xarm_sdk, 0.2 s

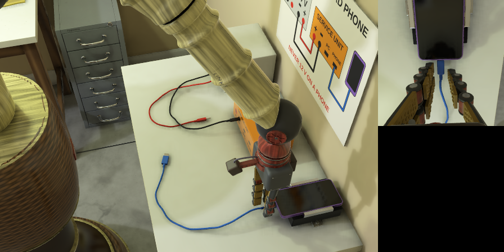R 584 -357 51, 1 0 -100, -11 -99 0, 23. Camera 263 -816 921, 21 64 -74, 94 -35 -3
arm.set_servo_cartesian([584.1, -357.3, 50.8, -179.9, -0.5, -6.3])
arm.set_gripper_position(148)

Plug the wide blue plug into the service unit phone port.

arm.set_servo_cartesian([574.3, -350.5, 63.6, -179.9, -0.4, -5.5])
